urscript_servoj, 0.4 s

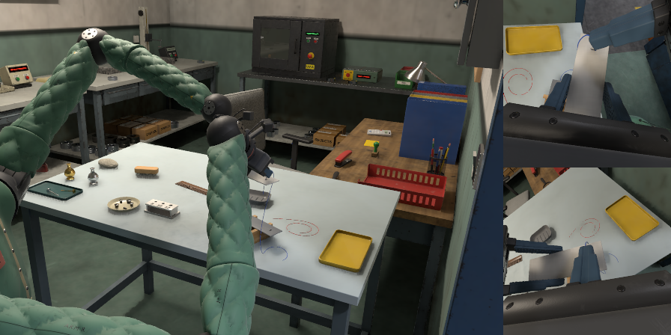R joints 82 20 -57 109 -122 82 48, 779 131 259, 58 51 -64, 56 -81 -13, 0. L joints -28 134 34 116 -40 30 -23, 744 188 236, 39 -57 -72, -83 -56 0, 49. Torso joints 497. Camera 552 -936 676, 16 92 -35, 99 -16 3
servoj([1.4287, 0.3577, -0.9990, 1.8979, -2.1249, 1.4294, 0.8406]) # right
rq_move(255) # right
servoj([-0.4952, 2.3405, 0.5901, 2.0196, -0.6975, 0.5204, -0.3993]) # left
rq_move(141) # left
set_torso([0.497])

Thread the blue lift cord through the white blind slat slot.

servoj([1.3294, 0.3723, -1.0630, 1.9823, -2.2355, 1.3888, 0.8994]) # right
servoj([-0.5261, 2.3230, 0.4863, 2.1173, -0.7800, 0.3788, -0.4001]) # left
rq_move(148) # left
